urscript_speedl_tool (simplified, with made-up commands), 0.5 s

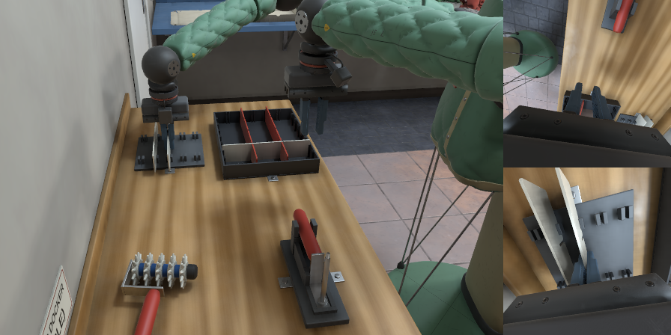R -208 550 1029, 0 100 0, 99 0 15, 2. L 121 392 805, 0 100 0, -99 0 -15, 20. Camera 1436, 0 52 86, 100 -1 0

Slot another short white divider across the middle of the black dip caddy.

right: speedl(in_tool([-0.001, 0.004, -0.062, -0.01, 0.00, -0.02]), a=5)
right: rq_move(255)
left: speedl(in_tool([0.000, 0.001, 0.001, 0.00, 0.00, 0.00]), a=5)
left: rq_move(210)
